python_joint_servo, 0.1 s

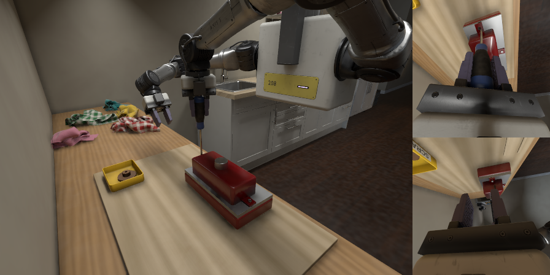R joints 69 71 -78 113 115 -59 -57, 451 -269 175, 2 66 -75, -100 3 0, 34. L joints 116 4 -112 102 114 -67 149, 419 -72 250, 0 0 -100, -87 50 0, 29. Torso joints 385. Base. Camera 761 436 427, -53 -75 -40, -80 59 -3
right.servo_j([1.201, 1.232, -1.355, 1.970, 2.003, -1.031, -0.996])
right.gripper.move(0.034)
left.servo_j([2.032, 0.070, -1.952, 1.787, 1.982, -1.168, 2.595])
left.gripper.move(0.029)
torso.move(0.385)
base.move(0.000, 0.000, 0.000)

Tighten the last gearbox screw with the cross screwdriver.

left.servo_j([2.038, 0.064, -1.972, 1.768, 1.997, -1.155, 2.714])
left.gripper.move(0.000)
